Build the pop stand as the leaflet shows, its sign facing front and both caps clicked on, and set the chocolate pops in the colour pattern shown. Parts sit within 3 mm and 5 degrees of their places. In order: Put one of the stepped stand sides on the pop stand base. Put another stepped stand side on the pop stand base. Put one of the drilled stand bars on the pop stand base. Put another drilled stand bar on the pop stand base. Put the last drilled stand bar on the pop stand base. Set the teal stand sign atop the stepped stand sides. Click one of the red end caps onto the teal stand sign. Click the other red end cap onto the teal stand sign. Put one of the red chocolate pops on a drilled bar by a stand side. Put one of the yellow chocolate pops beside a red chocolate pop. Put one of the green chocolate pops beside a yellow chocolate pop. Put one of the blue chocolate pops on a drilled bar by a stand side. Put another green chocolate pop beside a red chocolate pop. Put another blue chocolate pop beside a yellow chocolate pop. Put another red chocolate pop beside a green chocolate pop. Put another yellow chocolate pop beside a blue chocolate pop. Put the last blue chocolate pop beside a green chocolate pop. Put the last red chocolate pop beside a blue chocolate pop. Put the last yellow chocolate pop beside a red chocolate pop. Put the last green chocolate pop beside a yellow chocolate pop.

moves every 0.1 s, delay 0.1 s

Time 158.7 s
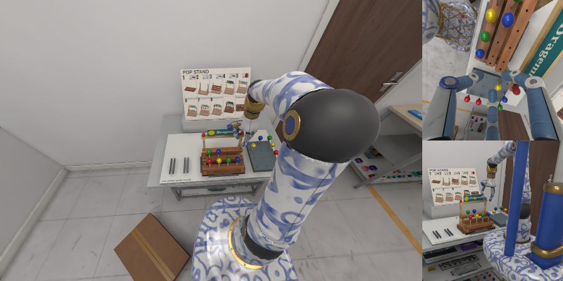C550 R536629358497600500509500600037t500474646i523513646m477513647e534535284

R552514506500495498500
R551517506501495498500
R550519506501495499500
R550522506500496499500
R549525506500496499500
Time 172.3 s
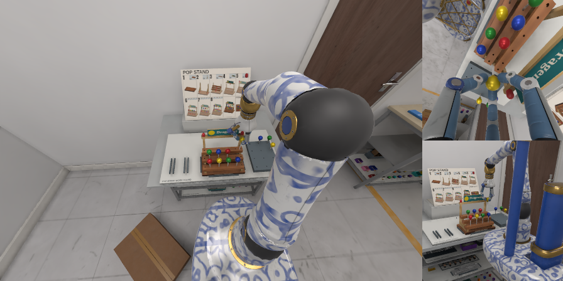C550 R531632358503600501488499599022t500482646i517509646m483510646e532535284

R497522497500502500500
R499514499
R500507500
hold
hold
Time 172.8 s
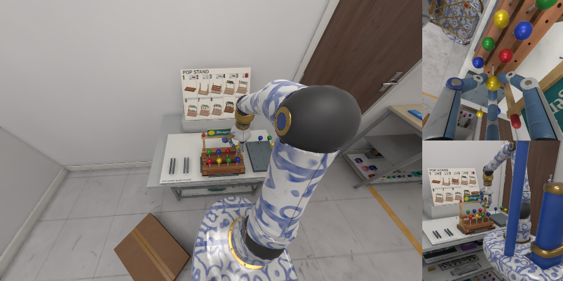C550 R528642356503600501492500600022t500482646i517509646m483510646e532536287

hold
R500500500
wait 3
R500501500
R501503501
R501505501499500499500
R501504501
R500503500
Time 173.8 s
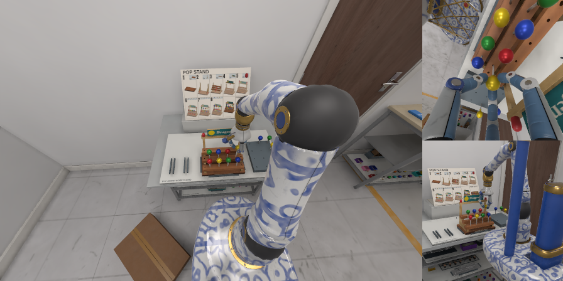C550 R528643357503600500492500600022t500482646i517509646m483510646e532537288

hold
R500501500
R500501500
R500501500
R500501500
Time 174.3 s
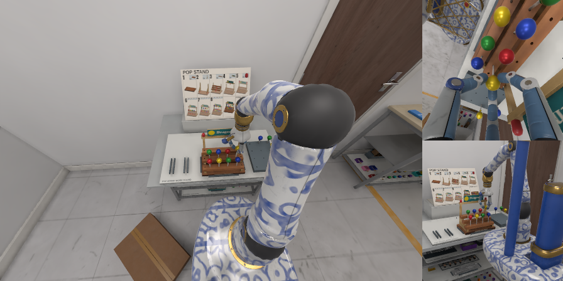C550 R528644357503600500492500600022t500482646i517509646m483510646e532537289

R500502500
R499503499
R499504498
R499505499
R499505499
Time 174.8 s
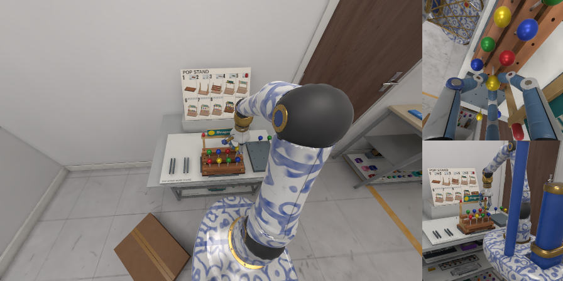C550 R528646356503600500492500600022t500482646i517509646m483510646e532537290

R499505499
R500505499
hold
Ri489494495
R500500500
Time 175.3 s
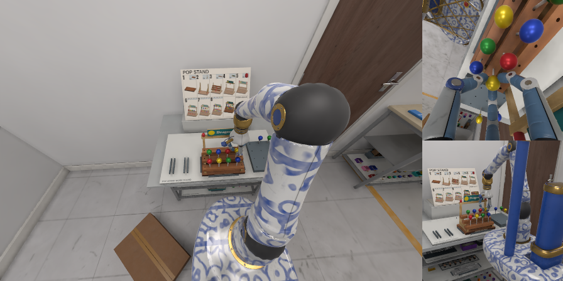C550 R528648356503600500492500600022t500482646i517509646m483510646e532537291

hold
Rt500507496i491496496m509494495
Rt500502499i497499499m503498499
Rt500499500i501500500m499500500
Rt500499500i501501500m499501500
Rt500499500
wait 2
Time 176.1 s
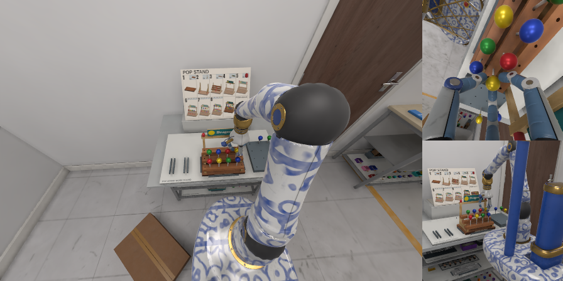C550 R528648356503600500492500600026t500480646i518511646m481511646e532537291

Rt500498500i502501500m498501500
Rt500494500i505502500m496502500
Ri505503500
R500499500i503502500
hold
R500495500
R500490500
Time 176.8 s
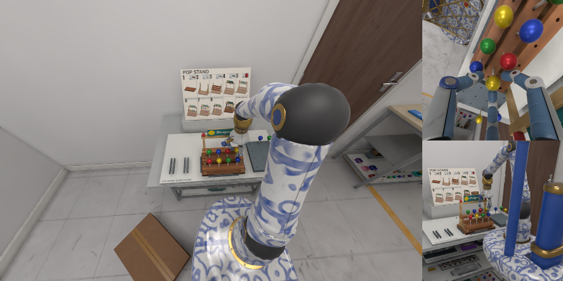C550 R528648356503600500492500600036t500474646i523513646m477513646e532537291

R500479500501500500500
R502470501502500500500
R513464505503500500500
R526465511505500501500
R538473517507500501500
